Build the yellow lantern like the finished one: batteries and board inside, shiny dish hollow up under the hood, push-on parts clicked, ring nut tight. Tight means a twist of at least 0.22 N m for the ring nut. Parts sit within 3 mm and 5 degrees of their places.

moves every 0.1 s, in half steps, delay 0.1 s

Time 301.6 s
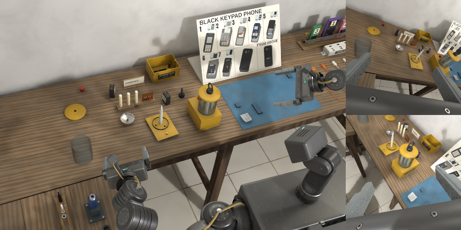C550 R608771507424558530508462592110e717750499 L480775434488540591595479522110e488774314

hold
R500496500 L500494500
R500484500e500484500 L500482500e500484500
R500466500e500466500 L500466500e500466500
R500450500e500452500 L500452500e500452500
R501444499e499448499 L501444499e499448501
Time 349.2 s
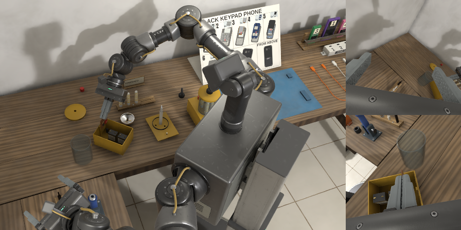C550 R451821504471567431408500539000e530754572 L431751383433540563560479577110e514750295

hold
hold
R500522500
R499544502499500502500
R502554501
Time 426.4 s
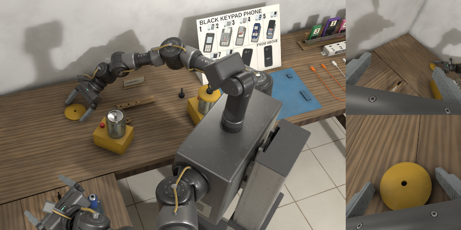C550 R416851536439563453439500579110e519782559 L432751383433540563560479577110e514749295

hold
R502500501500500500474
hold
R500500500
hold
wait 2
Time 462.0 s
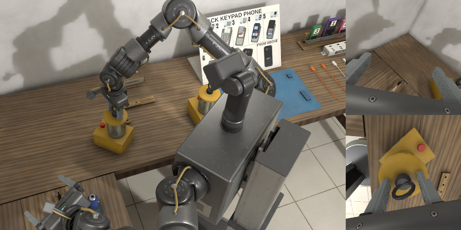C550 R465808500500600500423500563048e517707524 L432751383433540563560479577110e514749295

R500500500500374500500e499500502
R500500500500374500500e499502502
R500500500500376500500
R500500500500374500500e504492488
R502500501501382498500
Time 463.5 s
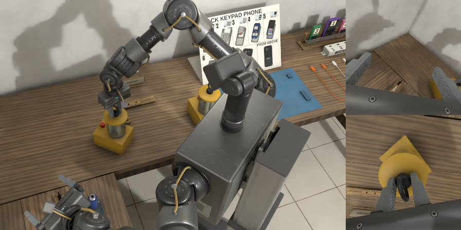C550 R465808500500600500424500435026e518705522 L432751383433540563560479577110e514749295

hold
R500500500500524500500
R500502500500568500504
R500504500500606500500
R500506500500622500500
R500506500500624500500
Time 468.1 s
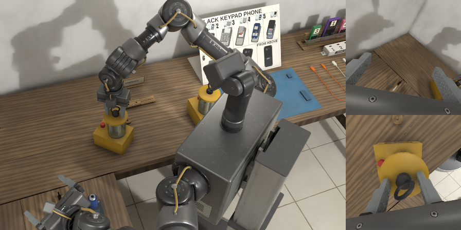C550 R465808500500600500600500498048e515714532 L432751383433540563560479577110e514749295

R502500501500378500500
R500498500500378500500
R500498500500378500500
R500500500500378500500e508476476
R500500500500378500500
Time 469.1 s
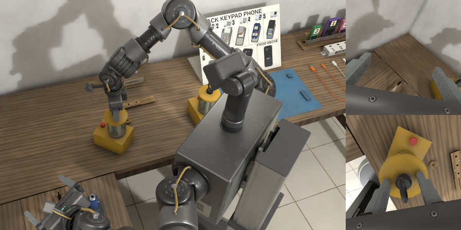C550 R465808500500600500458500591048e517707524 L432751383433540563560479577110e514749295

R500500500500386500500e500504507
R500498500500424500500
R500500500500466500500
hold
hold
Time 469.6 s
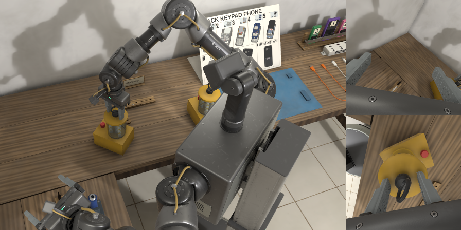C550 R465808500500600501417500556048e517707524 L432751383433540563560479577110e514749295

hold
R502500501500500500470
hold
hold
R500500500
hold
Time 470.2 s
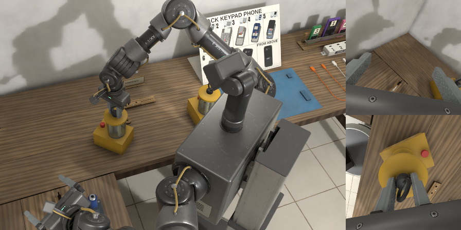C550 R465808500500600501417500556026e517707524 L432751383433540563560479577110e514749295

hold
R500500500499524502500
R500502500499564502500
R500504500500598500500
R500506500500612500500
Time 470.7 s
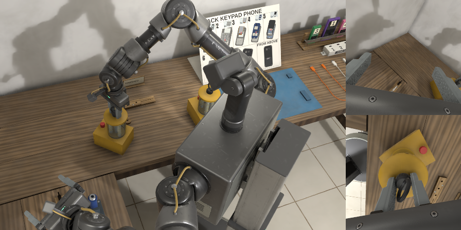C550 R465808500500600500441500581026e516709527 L432751383433540563560479577110e514749295

R500506500499618502500
R500506500499618502500
R500506500500616500500
R500506500500616500500
R500506500500618500500e492524514
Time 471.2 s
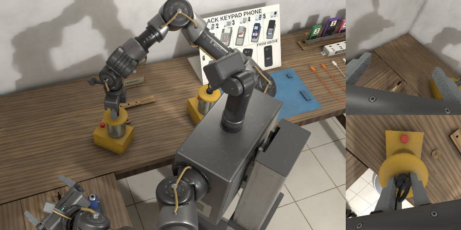C550 R465808500500600500532500595026e514715532 L432751383433540563560479577110e514749295

R500506500500618500500
R500506500500618500500
R500506500500618500500
R500506500500616500500
R500506500500616500500e494516505
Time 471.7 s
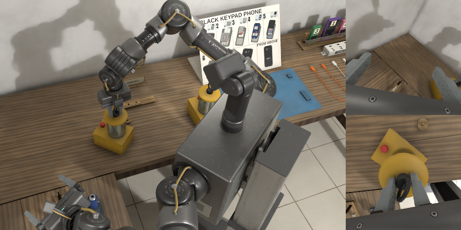C550 R465808500500600500596500527026e513721536 L432751383433540563560479577110e514749295

R500506500500616500500e497504500
R500504500500616500500
R500504500500618500500e500498497
R500502500500618500500
R500502500500594500500e499494494
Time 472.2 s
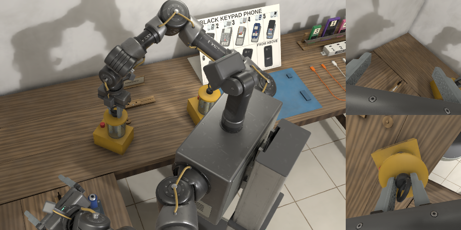C550 R465808500500600500578500437026e513721536 L432751383433540563560479577110e514749295

R500500500500554500500
hold
hold
hold
R500500500500500500522
hold
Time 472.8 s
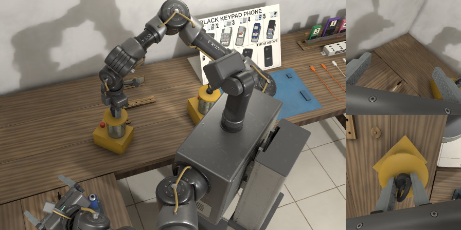C550 R465808500500600500560500420026e513721536 L432751383433540563560479577110e514749295

hold
hold
hold
hold
hold
R500500500500472500500
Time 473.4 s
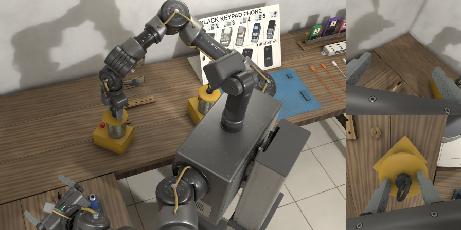C550 R465808500500600500560500420048e513721536 L432751383433540563560479577110e514749295

R500500500500428500500
R500500500500392500500
R500500500500378500500e507472480
R500500500500376500500
R500500500500376500500
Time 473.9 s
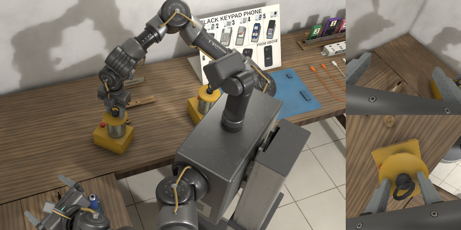C550 R465809500500600500597500477048e514716533 L432751383433540563560479577110e514749295

R500500500500378500500
R502500501500378500500e508474479
R502500501500376500500
R500498500500376500500
R500498500500378500500
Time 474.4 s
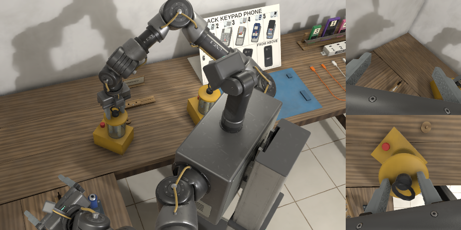C550 R465809500500600500570500571048e516711528 L432751383433540563560479577110e514749295

R500500500500376500500e508474476
R502500501500378500500
R500500500500376500500e504488488
R500500500500404500500
R500500500498448499500
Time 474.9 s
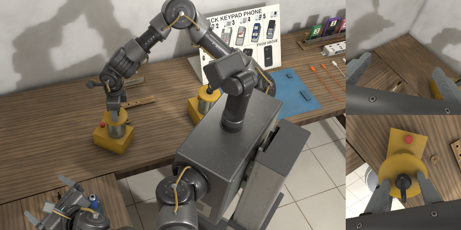C550 R465808500500600501477499597048e517707524 L432751383433540563560479577110e514749295

hold
hold
hold
R500500500499500502464
hold
hold
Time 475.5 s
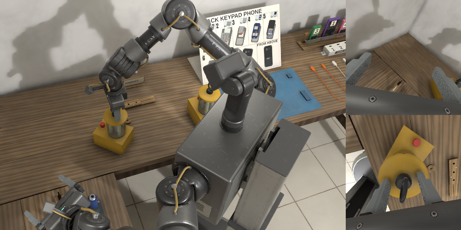C550 R465808500500600500464500593048e517707525 L432751383433540563560479577110e514749295

hold
hold
hold
R500502500500506500500
R500506500500526500500
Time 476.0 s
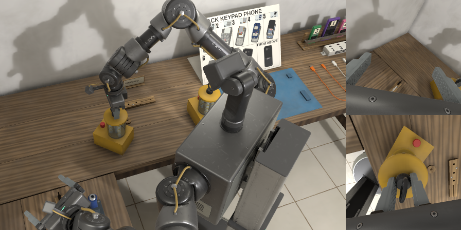C550 R465808500500600500464500593025e517707525 L432751383433540563560479577110e514749295

R500512500500548500500
R500518500500562500500
R500524500500566500500
R500524500500566500500
R500524500501566498500
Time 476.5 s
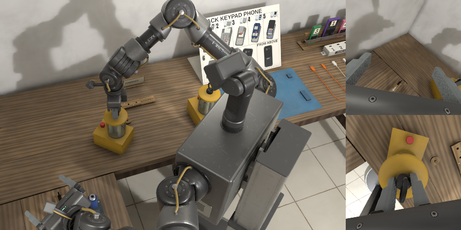C550 R465808500500600500504500600025e516710528 L432751383433540563560479577110e514749295

R500524500500566500500
R500524500500568500500e490522510
R500524500500568500500
R500524500500568500500
R500524500500568500500
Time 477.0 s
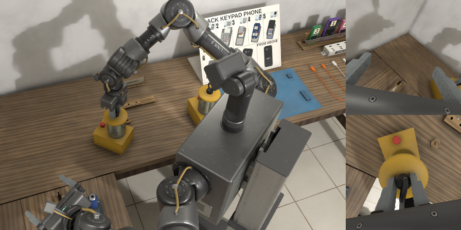C550 R465808500500600500554500584025e515712530 L432751383433540563560479577110e514749295

R500524500498562499500
R500524500498542499500
hold
hold
hold
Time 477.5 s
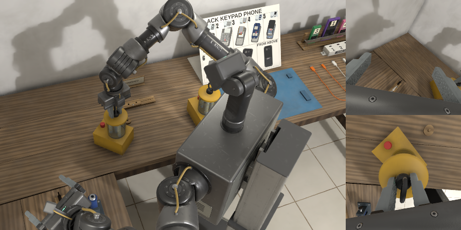C550 R465808500499600500578500563025e515714532 L432751383433540563560479577110e514749295

R500518500
R500510500500498497500
R500506500
R500502500498496499500
R500500500
hold
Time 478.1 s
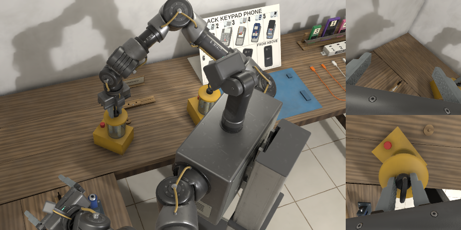C550 R465808500500600500577500564025e515714532 L432751383433540563560479577110e514749295

hold
R501500498500498500535
hold
hold
hold
hold
